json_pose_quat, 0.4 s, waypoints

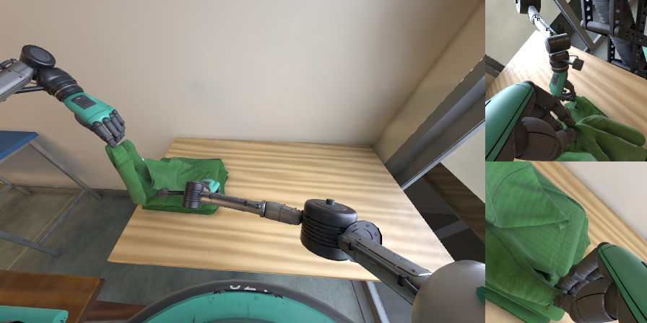R 422 165 888, -1 0 -100, 100 0 -1, 0, tips 16 42 124, 23 54 127, 5 46 125, -13 47 122, -28 49 109. L 445 423 1154, 0 0 -100, 34 94 0, 0, tips 16 -48 122, 21 -61 125, 4 -48 124, -12 -49 121, -28 -51 110. Base. Head 3 46. Camera 85 4 1466, 69 4 -72, 5 -100 0
{"right": {"position": [0.422, 0.165, 0.888], "rotation": [0.000, -0.708, -0.706, 0.004], "gripper": 0.000, "thumb": [0.016, 0.042, 0.124], "index": [0.023, 0.054, 0.127], "middle": [0.005, 0.046, 0.125], "ring": [-0.013, 0.047, 0.122], "little": [-0.028, 0.049, 0.109]}, "left": {"position": [0.445, 0.423, 1.154], "rotation": [0.002, 0.172, 0.985, 0.000], "gripper": 0.000, "thumb": [0.016, -0.048, 0.122], "index": [0.021, -0.061, 0.125], "middle": [0.004, -0.048, 0.124], "ring": [-0.012, -0.049, 0.121], "little": [-0.028, -0.051, 0.110]}, "base": [0.000, 0.000, 0.000], "head": [0.051, 0.798]}

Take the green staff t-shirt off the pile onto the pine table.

{"right": {"position": [0.404, 0.158, 0.955], "rotation": [0.000, -0.708, -0.706, 0.005], "thumb": [0.021, 0.084, 0.099], "index": [0.018, 0.025, 0.113], "middle": [0.005, 0.036, 0.118], "ring": [-0.013, 0.048, 0.122]}, "left": {"position": [0.447, 0.423, 1.157], "rotation": [0.002, 0.159, 0.987, -0.002], "thumb": [0.021, -0.081, 0.099], "index": [0.020, -0.040, 0.116], "middle": [0.005, -0.038, 0.119]}}
